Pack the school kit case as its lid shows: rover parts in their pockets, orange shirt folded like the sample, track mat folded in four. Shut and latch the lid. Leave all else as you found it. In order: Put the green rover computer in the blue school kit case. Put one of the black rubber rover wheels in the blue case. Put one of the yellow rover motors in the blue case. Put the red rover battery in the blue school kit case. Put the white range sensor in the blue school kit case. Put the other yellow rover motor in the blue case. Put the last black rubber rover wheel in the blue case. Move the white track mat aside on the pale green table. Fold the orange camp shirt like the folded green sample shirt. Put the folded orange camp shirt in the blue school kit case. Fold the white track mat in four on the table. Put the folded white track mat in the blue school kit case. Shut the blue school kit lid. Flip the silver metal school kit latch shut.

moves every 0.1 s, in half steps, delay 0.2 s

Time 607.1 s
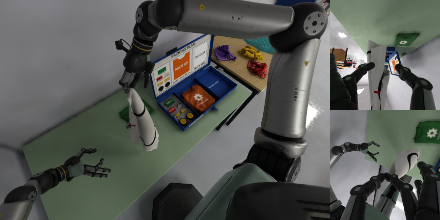C558 R471601340462589474547543577000t500491645i523578645m500503648r477577645e577544336 L421690302554561559431491572045t500532645i523398629m500469647r477397629e407615190

hold
hold
hold
hold
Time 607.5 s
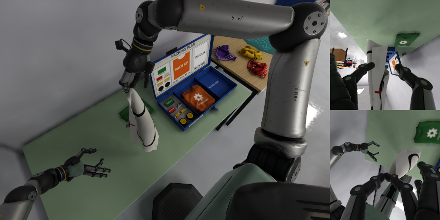C558 R471601340462589474547543577000t500491645i523578645m500503648r477577645e577544336 L421690302554561559431491572045t500532645i523398629m500469647r477397629e407615190

hold
hold
hold
hold
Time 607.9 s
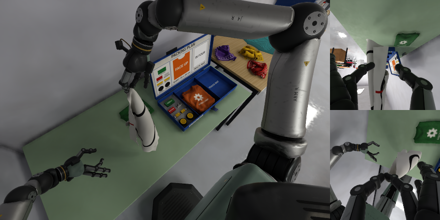C558 R471601340462589474547543577000t500491645i523578645m500503648r477577645e577544336 L421690302554561559431491572045t500532645i523398629m500469647r477397629e407615190

hold
hold
hold
hold
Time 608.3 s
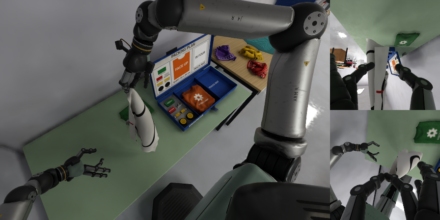C558 R471601340462589474547543577000t500491645i523578645m500503648r477577645e577544336 L421690302554561559431491572045t500532645i523398629m500469647r477397629e407615190

hold
hold
hold
hold
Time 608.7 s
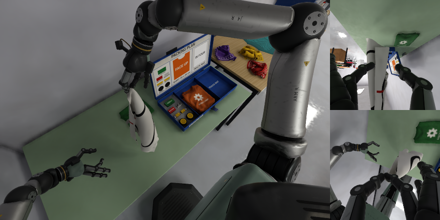C558 R471601340462589474547543577000t500491645i523578645m500503648r477577645e577544336 L421690302554561559431491572045t500532645i523398629m500469647r477397629e407615190

hold
hold
hold
hold
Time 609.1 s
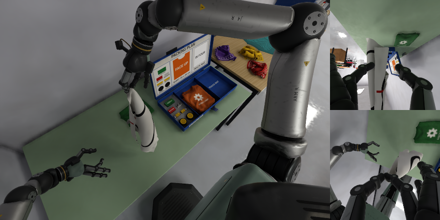C558 R471601340462589474547543577000t500491645i523578645m500503648r477577645e577544336 L421690302554561559431491572045t500532645i523398629m500469647r477397629e407615190

hold
hold
hold
hold
